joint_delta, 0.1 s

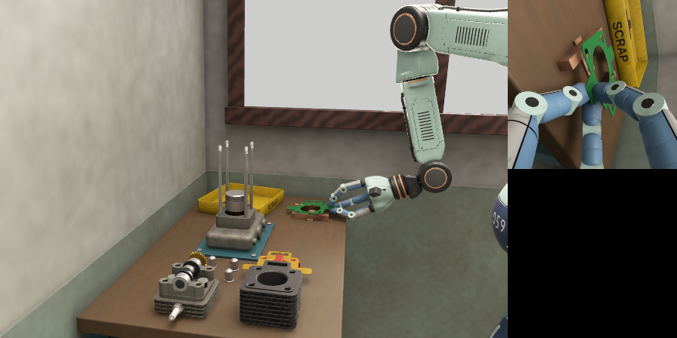R joints 60 72 121 -47 -82 41, 343 -333 30, 90 -19 -38, 9 -79 61, 2, tips 0 -9 146, 8 4 147, -8 4 146. Torso joints 299. Base. Camera 520 792 411, 2 -97 -25, -100 -3 1

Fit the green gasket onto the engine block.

R509509502484443491498t500503499i493497497m504498498 B500500500
